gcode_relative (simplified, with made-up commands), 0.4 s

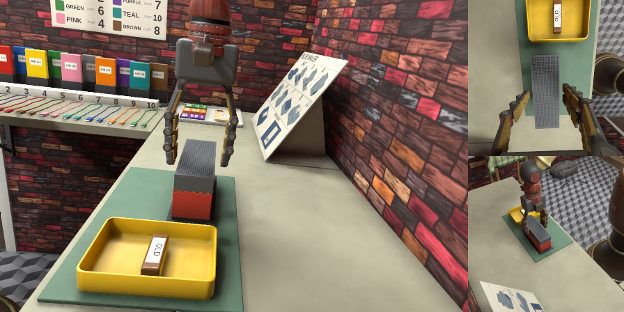R 681 140 95, -1 0 -100, -93 -37 0, 76. Camera 884 -328 286, -27 90 -35, 94 33 12

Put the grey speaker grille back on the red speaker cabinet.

G91 G1 X-15.5 Y-6.6 Z50.6
